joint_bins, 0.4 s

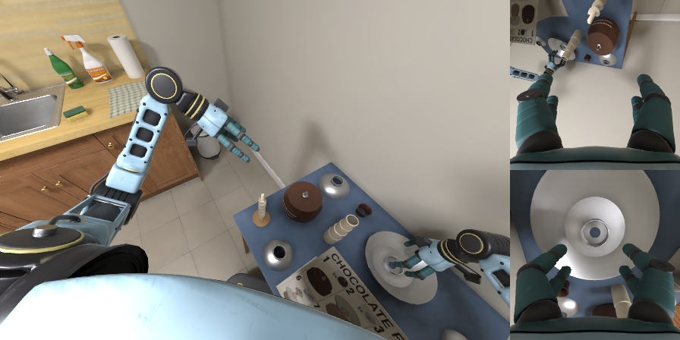R joints -20 60 4 99 62 -76 -142, 355 -456 864, 3 7 -100, -84 54 1, 76, tips 19 -46 131, 19 46 131, -19 46 131, -19 -46 131. L joints 31 36 -9 117 84 -99 -92, 450 137 1165, 15 -68 -72, 79 52 -33, 112, tips 19 66 131, 19 -66 131, -19 -66 131, -19 66 131. Torso joints 811. Base. Camera 124 18 1502, 57 15 -80, 26 -97 0

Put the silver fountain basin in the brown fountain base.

132 125 121 121 125 133 123 173 128 128 128 128 128 128 128 128 128 128 128 128 158 132 88 124 117 125 83 255 128 128 128 128 128 128 128 128 128 128 128 128 128 128 128 128
